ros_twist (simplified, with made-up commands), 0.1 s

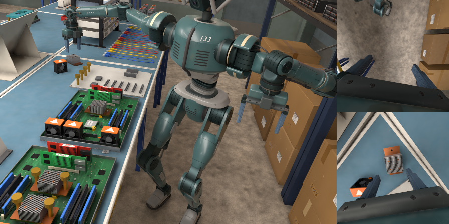R 118 -776 84, 0 0 -100, -100 0 0, 72. L 351 408 219, 0 0 -100, -26 97 0, 110. Base. Camera 1182 567 679, -74 -44 -50, -57 81 12

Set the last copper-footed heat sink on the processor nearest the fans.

right_twist: {linear: {x: -0.020, y: -0.040, z: -0.063}, angular: {x: -0.01, y: 0.01, z: -0.14}}
right_gripper: {position: 0.072}
left_twist: {linear: {x: 0.000, y: 0.000, z: 0.000}, angular: {x: 0.00, y: 0.00, z: 0.00}}
left_gripper: {position: 0.110}
cmd_vel: {linear: {x: 0.000, y: 0.000}, angular: {z: 0.00}}
